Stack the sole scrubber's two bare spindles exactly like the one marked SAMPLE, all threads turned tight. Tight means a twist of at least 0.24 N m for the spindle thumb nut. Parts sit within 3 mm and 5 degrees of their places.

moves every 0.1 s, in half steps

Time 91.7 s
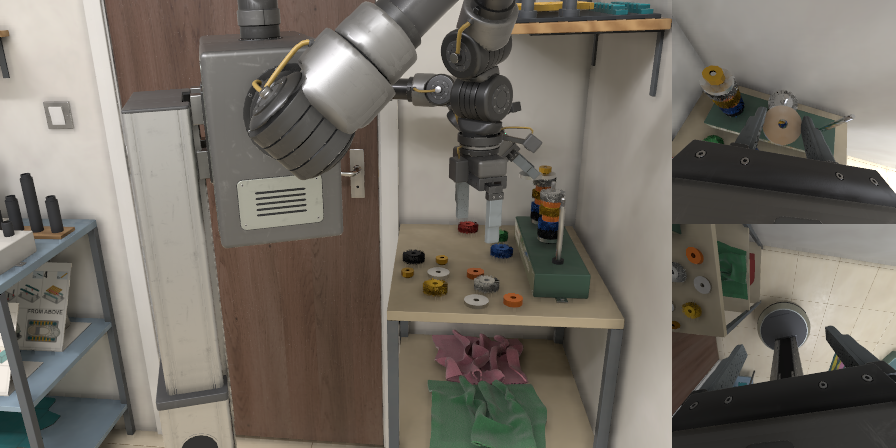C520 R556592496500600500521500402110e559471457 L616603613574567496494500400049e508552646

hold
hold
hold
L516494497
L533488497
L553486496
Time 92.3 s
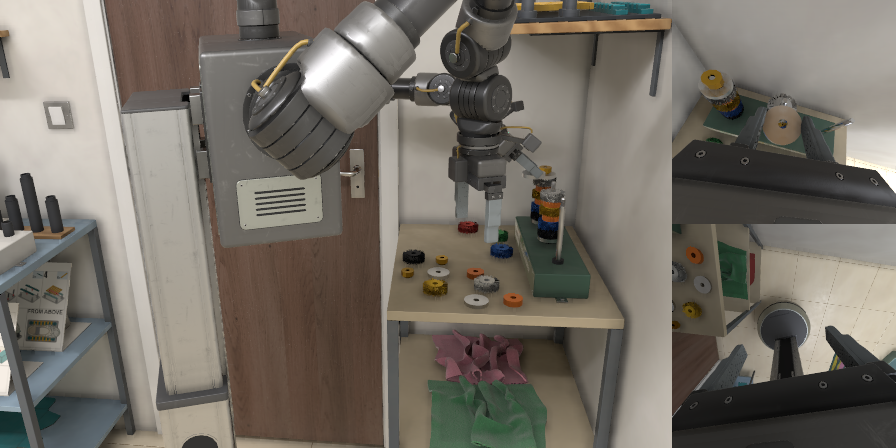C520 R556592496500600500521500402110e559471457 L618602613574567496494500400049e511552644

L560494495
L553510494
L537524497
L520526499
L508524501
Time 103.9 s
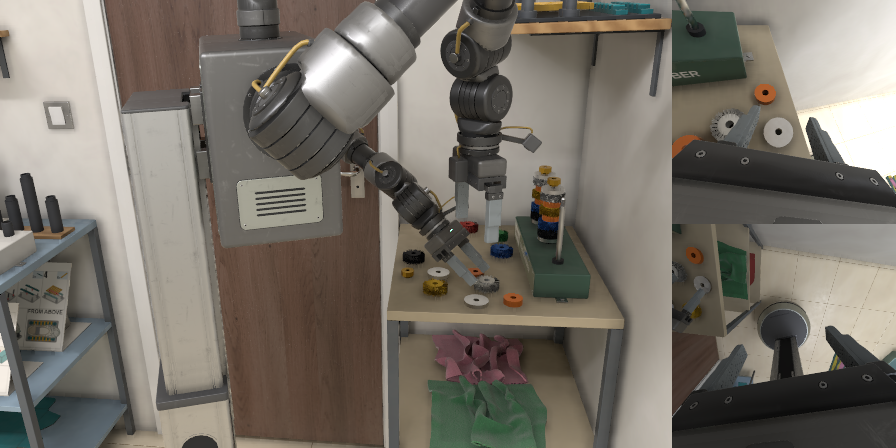C520 R556592496500600500521500402110e559471457 L574646563563567460446501416065e495580641

L501538498
L499558497499500502500
L499562497
L499556497
L500538500
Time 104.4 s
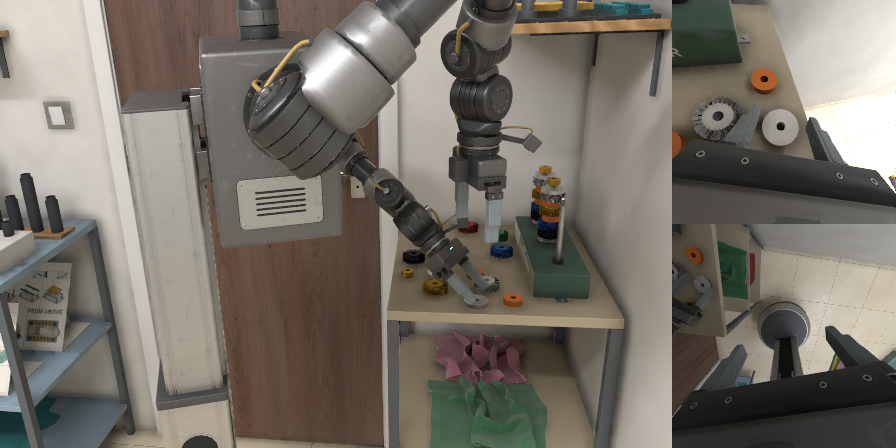C520 R556592496500600500521500402110e559471457 L574658562562567460446500416065e495586637

L500518500
L500506500
hold
L500500500500500500478
hold
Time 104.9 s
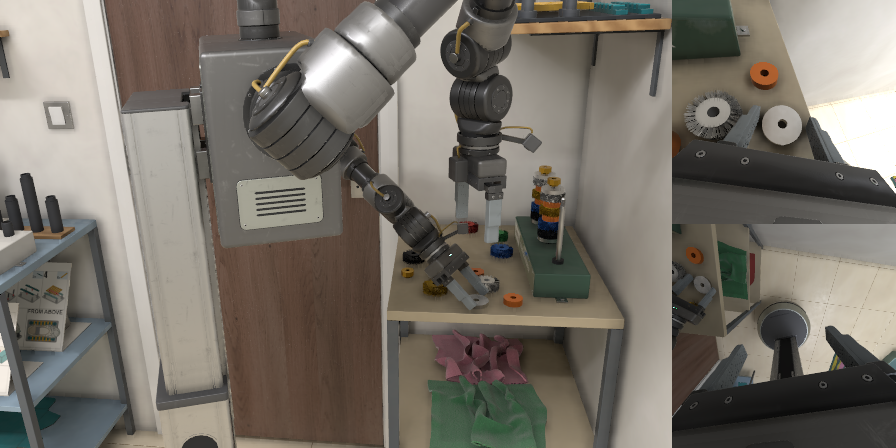C520 R556592496500600500521500402110e559471457 L574661562563567460446500416065e495587636

hold
hold
hold
hold
L500496500
L502478501500500500492
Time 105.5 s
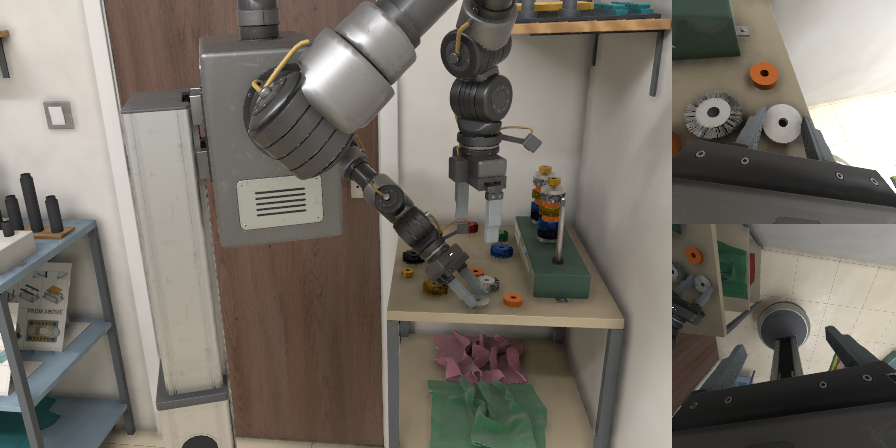C520 R556592496500600500521500402110e559471457 L574661562562567460446500416049e495587636

L505454504500498500500
L514424509500496500500
L522402515500492500500
L536388524500486500500
L546386530500482500500e530436522
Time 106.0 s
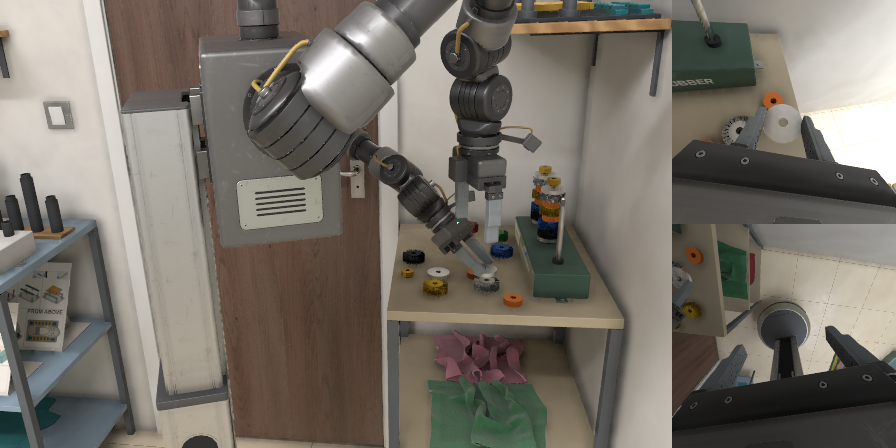C520 R556592496500600500521500402110e559471457 L579640566565567464452500412049e497579641

L557392536500480500500e539434517
L564396541500478500500
L571402544500478500500
L576406548502478501500
L579416547502480501500
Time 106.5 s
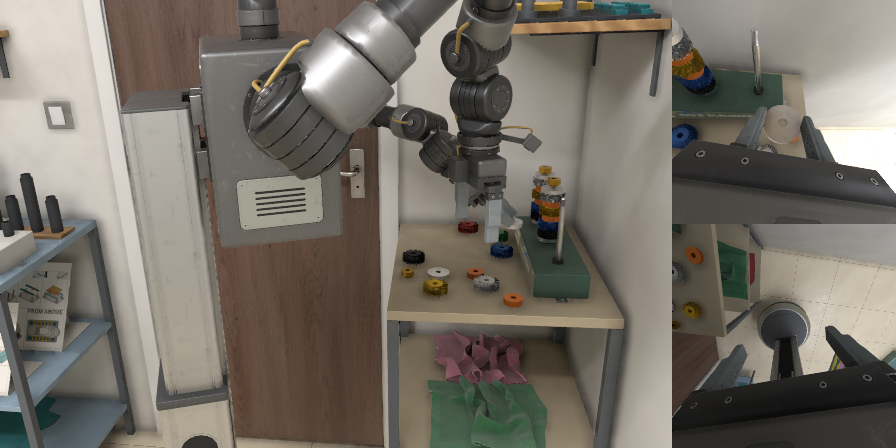C520 R556592496500600500521500402110e559471457 L596616576570567476468500405049e506564643

L577424544500482500500
L567440538500486500500
L555456529500492500500
L540470519
L529480513
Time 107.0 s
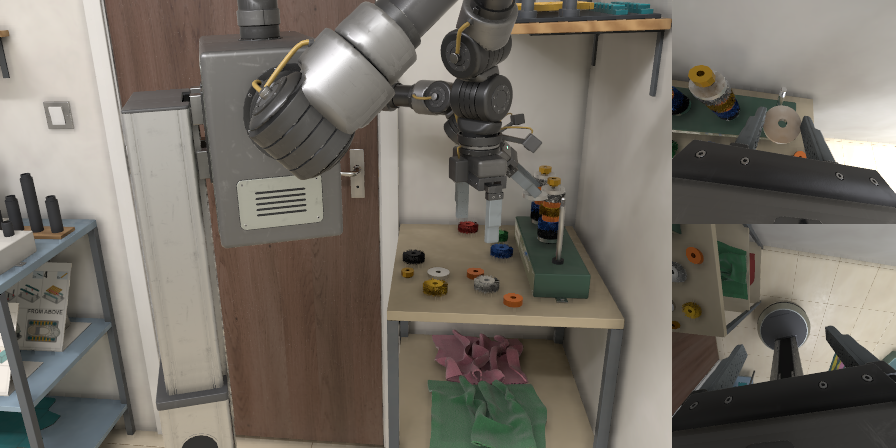C520 R556592496500600500521500402110e559471457 L610604584572567482476500403049e515556641

L518488504
L509494504
hold
L502498501
hold
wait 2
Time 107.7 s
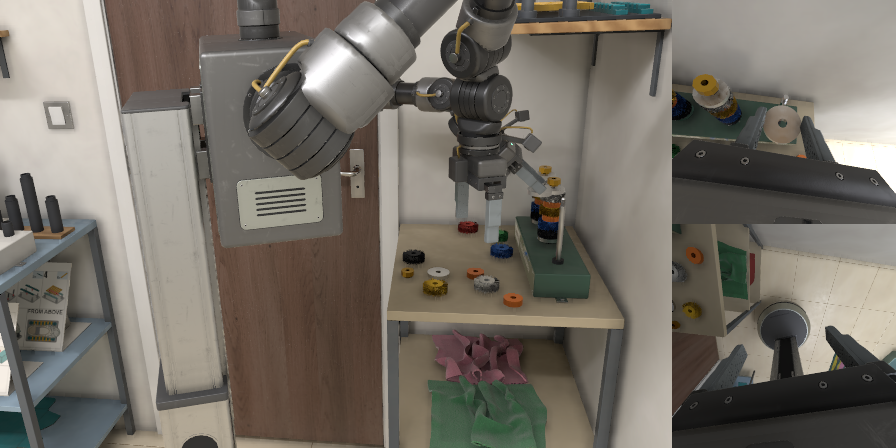C520 R556592496500600500521500402110e559471457 L612603584572567482476500403049e516555640

L515494495
L531488490
L548484486
L554488486
L549504489
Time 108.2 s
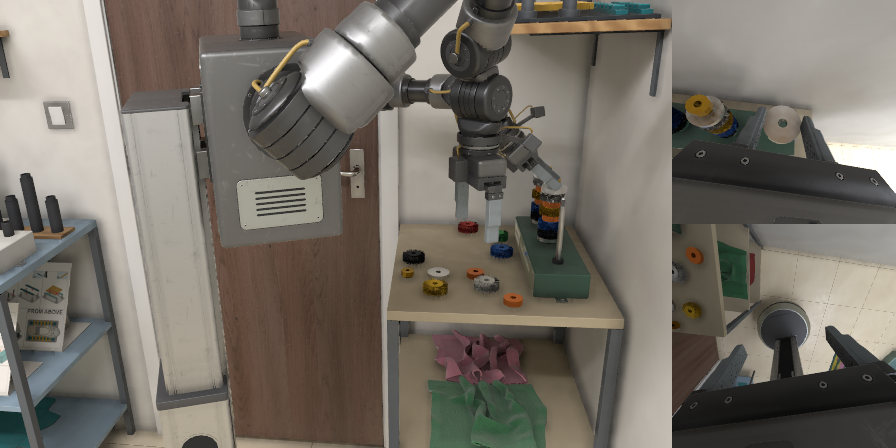C520 R556592496500600500521500402110e559471457 L621601582572567482476500403049e522554636

L538518491
L519526494
L507524498
L499526502
L500528500
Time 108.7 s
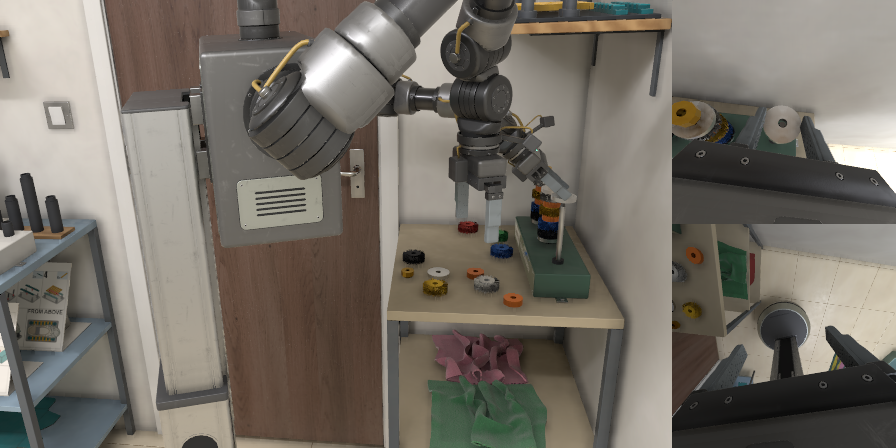C520 R556592496500600500521500402110e559471457 L624607581572567482476500403049e525557632

L501536498
L501544498
L498562499
L500578500
L500592500e495542485
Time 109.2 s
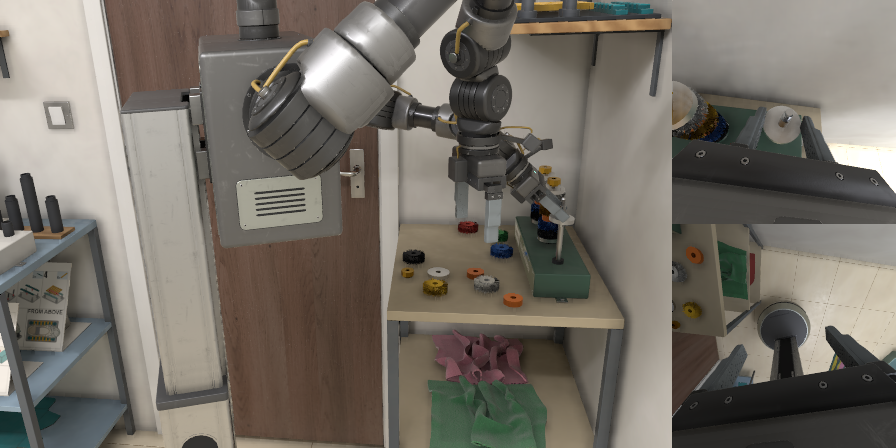C520 R556592496500600500521500402110e559471457 L625621581572567482476500403049e524564631

L500594500
L500592500
L500586500
L498566499
L498548499500498500515
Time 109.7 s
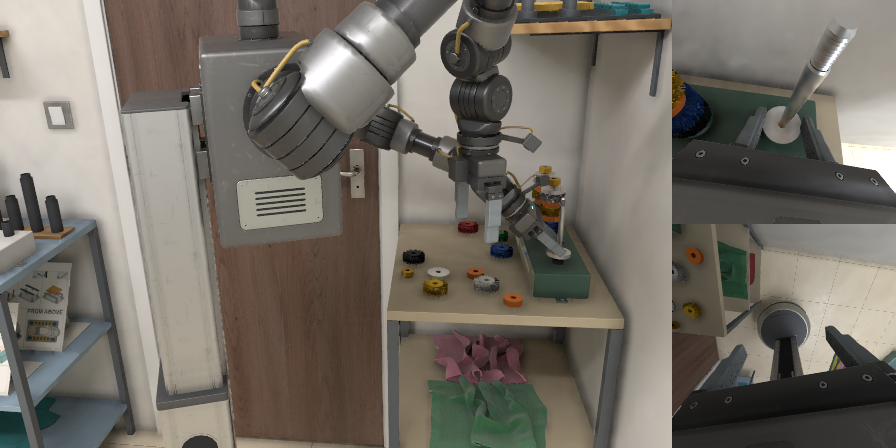C520 R556592496500600500521500402110e559471457 L625641581572567482476500403049e523574626

L500522500
L500508500500500500500
hold
L496498500
L480496507
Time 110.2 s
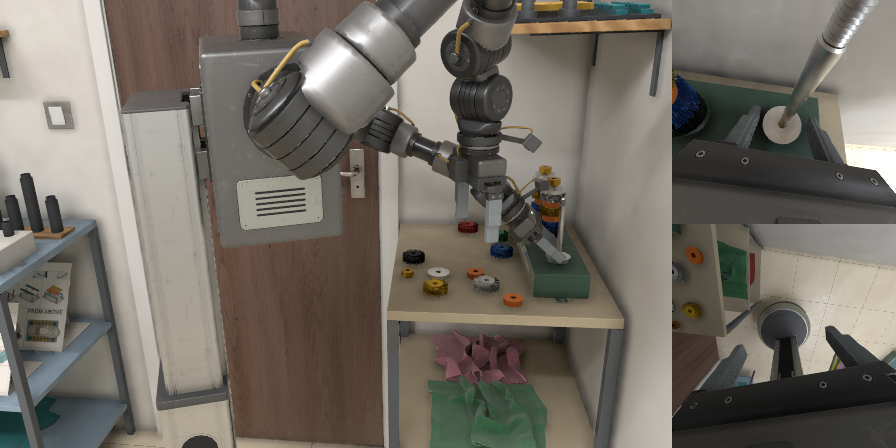C520 R556592496500600500521500402110e559471457 L624643581572567482476500403064e523575625

L458494514500500500505
L432490528500498500500
L410488541500496500500
L393490552500492500500
L392492556500490500500
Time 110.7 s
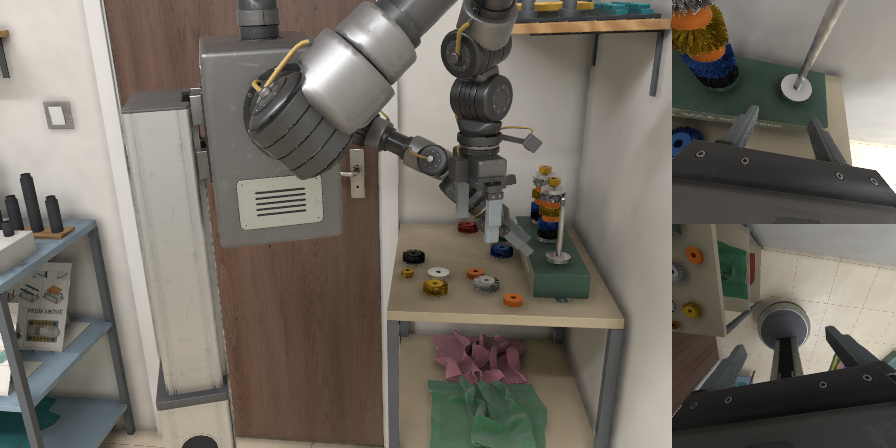C520 R556592496500600500521500402110e559471457 L605641590573567485480500402069e509574637

L391494557500490500500
L395494559500490500500
L394498561500490500500
L393500564500488500500
L393502564500490500500
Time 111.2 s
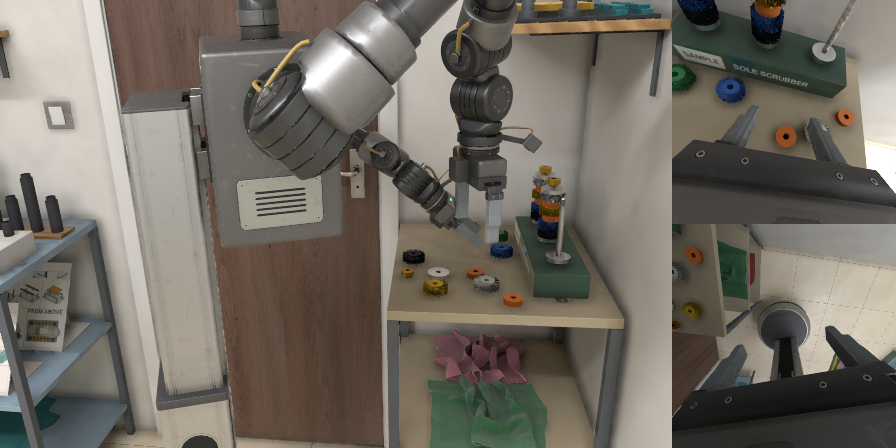C520 R556592496500600500521500402110e559471457 L580640604574567492489500401069e486569650

L393502564500490500500
L394506565500490500500
L397508564500490500500
L405514560500490500500
L416518554500492500500
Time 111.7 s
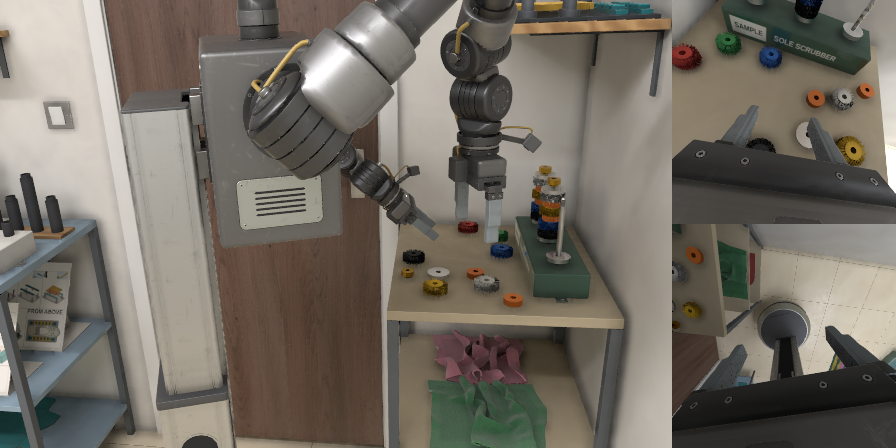C520 R556592496500600500521500402110e559471457 L555641619574567498497500400069e464559656

L436524540500494500500
L456524526
L477518515
L488510508
L497504503
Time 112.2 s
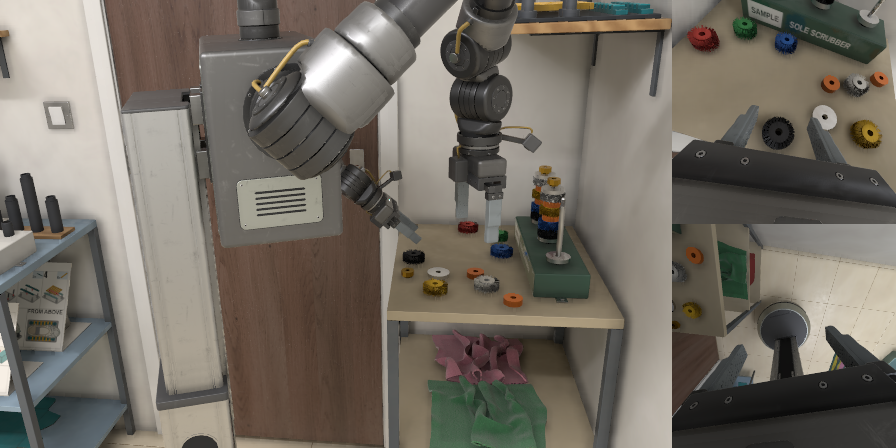C520 R556592496500600500521500402110e559471457 L547646625574567499499500400069e458557657

hold
L498500499
hold
hold
L501518498
L501536498e517524494
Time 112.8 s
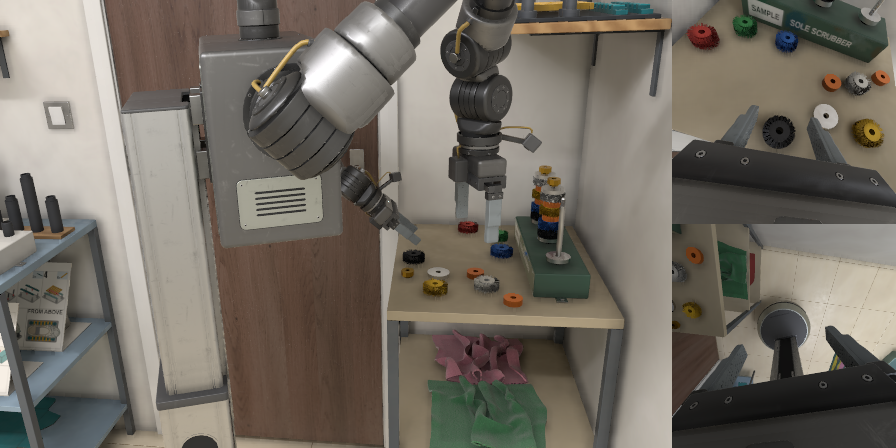C520 R556592496500600500521500402110e559471457 L547648625574567499499500400069e458557656

L499558497
L500562500
L501558498
L500538500
L500518500
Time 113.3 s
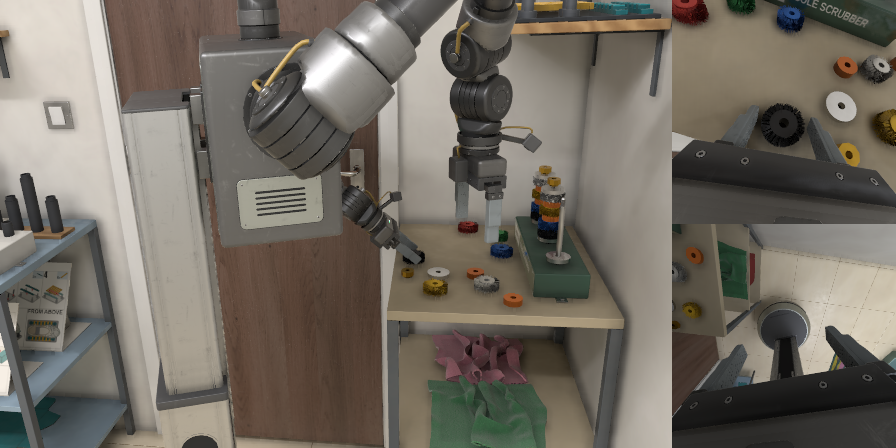C520 R556592496500600500521500402110e559471457 L547659625574567499499500400069e462566654

hold
hold
L500500500500500500478
hold
hold
hold
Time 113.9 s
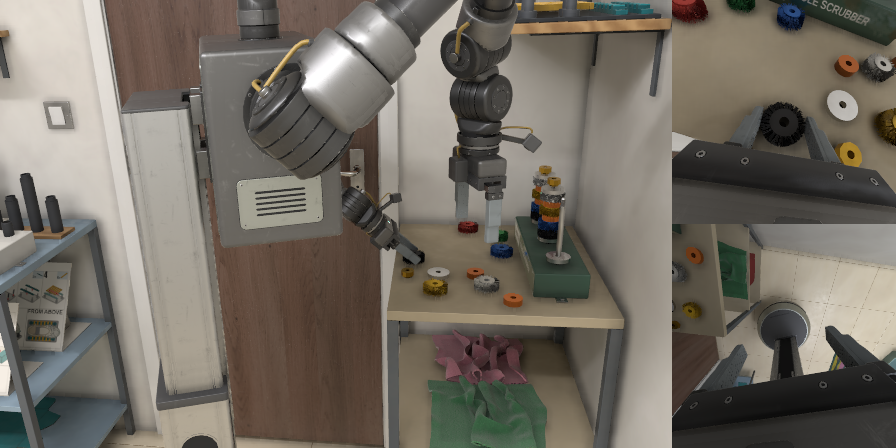C520 R556592496500600500521500402110e559471457 L547660625574567499499500400058e462567654

hold
hold
L500496500
L503478499
L508456495
L520430486
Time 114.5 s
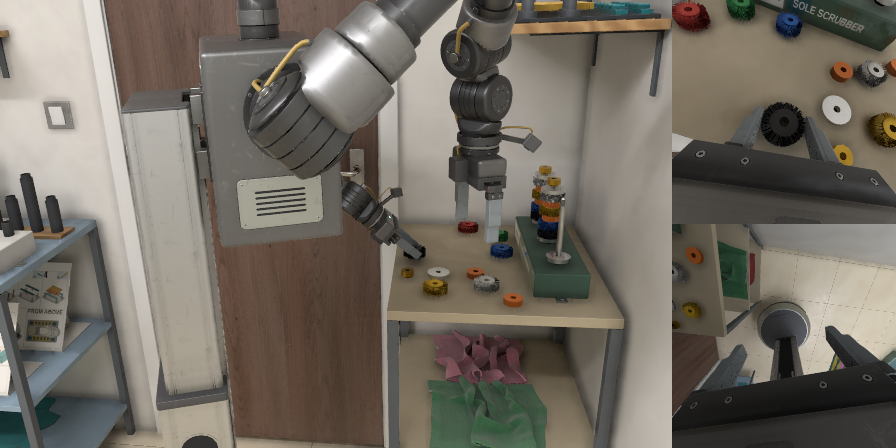C520 R556592496500600500521500402110e559471457 L548655624574567499499500400056e462564654

L535410475500502500500
L553400467500506500500
L566404456500510500500
L574414451500510500500
L580418447500512500500
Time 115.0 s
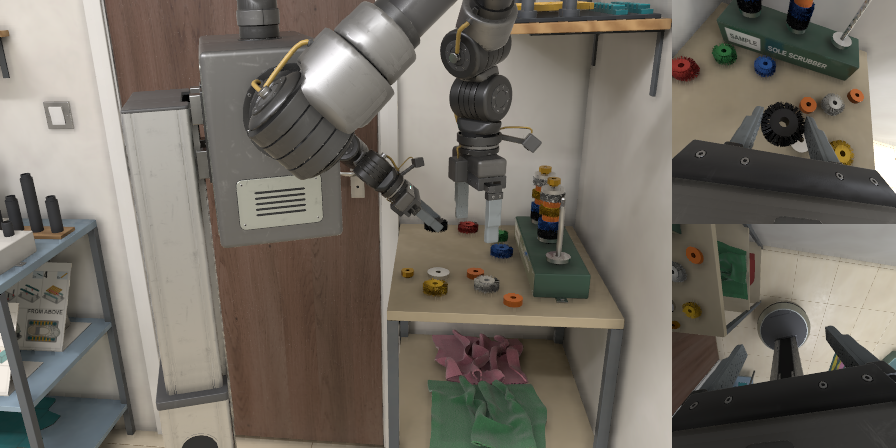C520 R556592496500600500521500402110e559471457 L560635616574567496494500400056e465557657

L584424446500512500500
L588428443500512500500e582494492
L590434442500510500500
L591436440500510500500
L593442441500510500500
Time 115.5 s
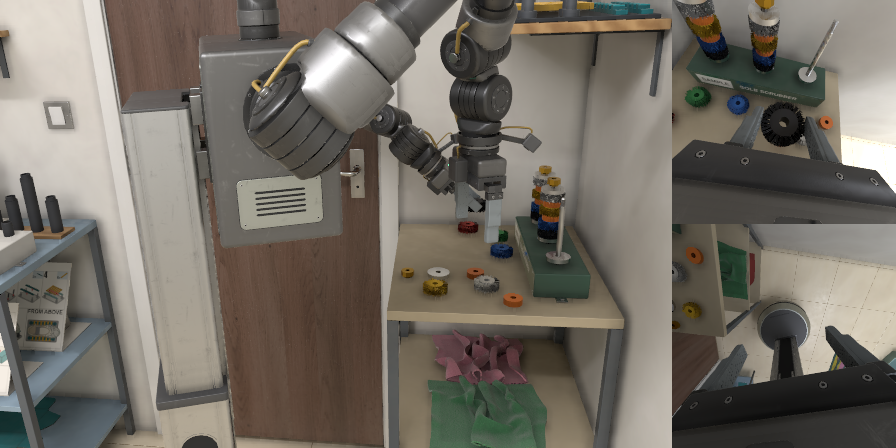C520 R556592496500600500521500402110e559471457 L583617601574567488484500401056e484556654

L593442439500512500500
L595446441500510500500
L593448441500510500500
L584456448
L572464456
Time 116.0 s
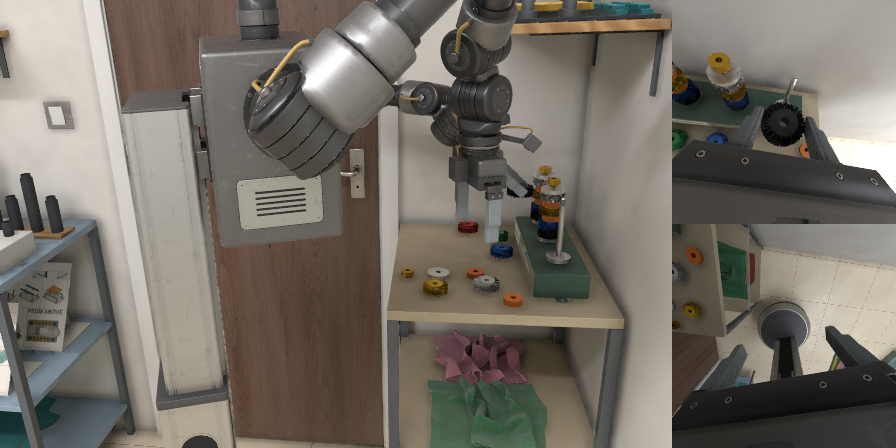C520 R556592496500600500521500402110e559471457 L604605588572567483477500403056e508554646

L549478471
L528486483500500500500
L511494493
L503496499
hold
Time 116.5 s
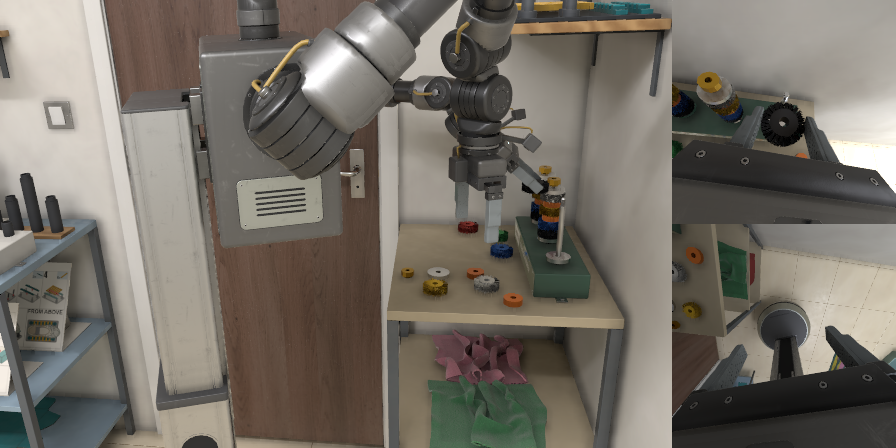C520 R556592496500600500521500402110e559471457 L610602585572567483477500403056e515553641

hold
hold
L517496496
L533490491
L550488487
L555492484
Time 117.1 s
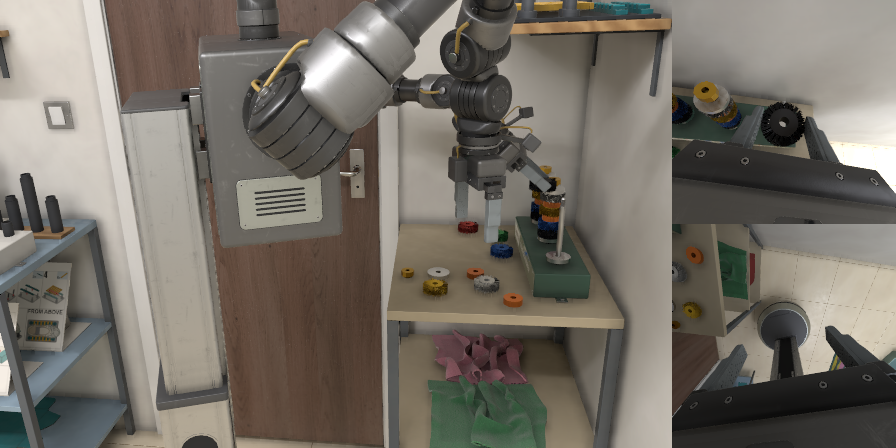C520 R556592496500600500521500402110e559471457 L615601583572567483477500403056e519553639

L557504485
L550516487e535502468
L531524492
L514524497
L502526501
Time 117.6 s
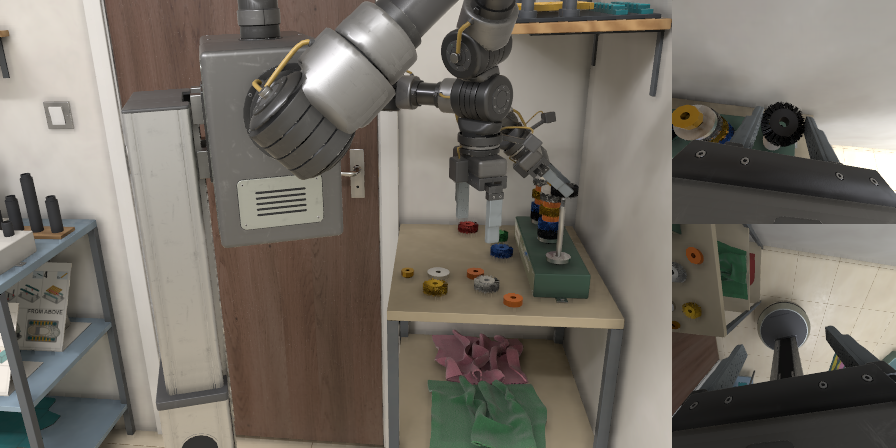C520 R556592496500600500521500402110e559471457 L625605581572567483477500403056e526554633

L500528500
L500532500
L499540497
L498556499
L500568500
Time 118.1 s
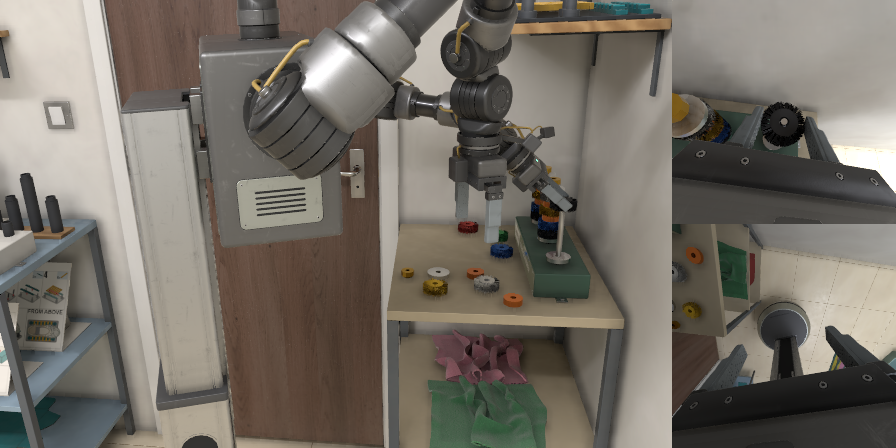C520 R556592496500600500521500402110e559471457 L625614581572567483477500403056e525559631

L500584500
L500590500
L500594500
L500588500
L500568500
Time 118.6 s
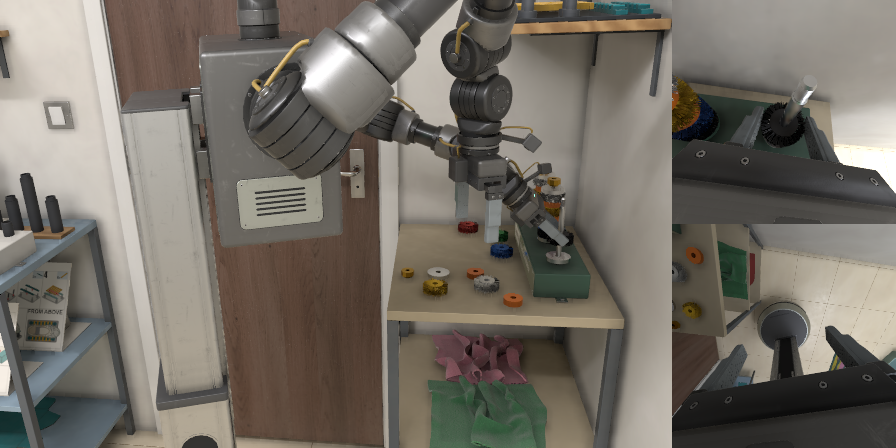C520 R556592496500600500521500402110e559471457 L625635581572567483477500403056e524570627

L500546500500500500512
L498524499
hold
L500500500
L497498501
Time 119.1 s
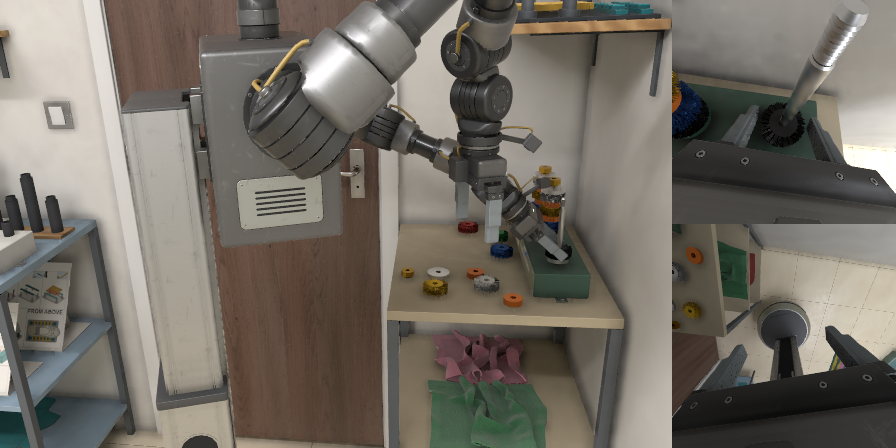C520 R556592496500600500521500402110e559471457 L625641581572567483477500403068e524574625

L483492504
L463484512
L438474522
L419468534500496500500
L409462549500484500500
